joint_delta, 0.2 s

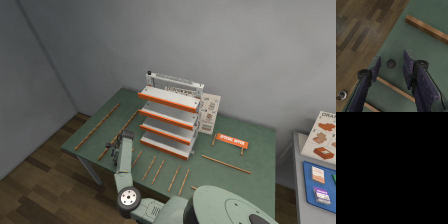R joints -101 94 97 70 114 85 -92, 420 683 818, -25 43 -87, 86 51 0, 40. Torso joints 617. Base. Camera 55 104 1796, 64 31 -70, 42 -91 -2

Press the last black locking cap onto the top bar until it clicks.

R500496502502503496497500 B500500500
